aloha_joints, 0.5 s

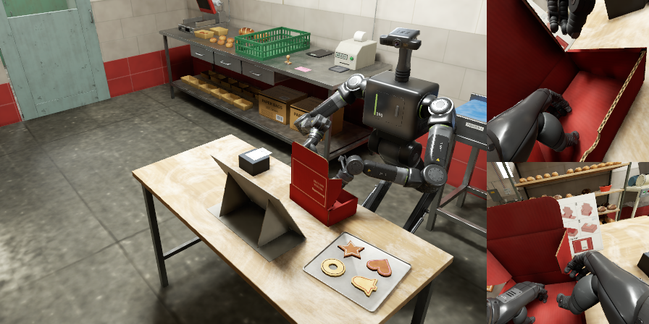R joints 46 30 -47 115 21 -74 99, 535 -52 969, 30 64 -71, 91 -43 0, 42, tips 15 19 124, 22 77 125, 4 75 125, -12 75 121, -27 78 110. L joints 54 26 -58 90 41 -66 23, 548 62 838, 1 0 -100, -86 51 0, 39, tips 15 -20 124, 21 -74 125, 4 -74 125, -12 -75 122, -27 -77 109. Torso joints 290. Base. Camera 1663 978 1879, -52 -69 -50, -79 61 -4
[0.938, 0.455, -1.016, 1.579, 0.724, -1.147, 0.394, 0.41, 0.015, -0.020, 0.124, 0.021, -0.074, 0.125, 0.004, -0.074, 0.125, -0.012, -0.075, 0.122, -0.027, -0.077, 0.109, 0.808, 0.528, -0.821, 2.013, 0.369, -1.291, 1.728, 0.43, 0.015, 0.019, 0.124, 0.022, 0.077, 0.125, 0.004, 0.075, 0.125, -0.012, 0.075, 0.121, -0.027, 0.078, 0.110, 0.290, 0.000, 0.000, 0.000]

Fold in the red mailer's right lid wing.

[0.928, 0.455, -1.021, 1.576, 0.714, -1.137, 0.396, 0.42, 0.015, -0.019, 0.124, 0.021, -0.075, 0.126, 0.004, -0.074, 0.125, -0.012, -0.075, 0.122, -0.027, -0.077, 0.109, 0.806, 0.544, -0.814, 2.017, 0.397, -1.272, 1.708, 0.43, 0.015, 0.019, 0.124, 0.021, 0.075, 0.125, 0.004, 0.075, 0.125, -0.012, 0.075, 0.121, -0.027, 0.077, 0.110, 0.289, 0.000, 0.000, 0.000]
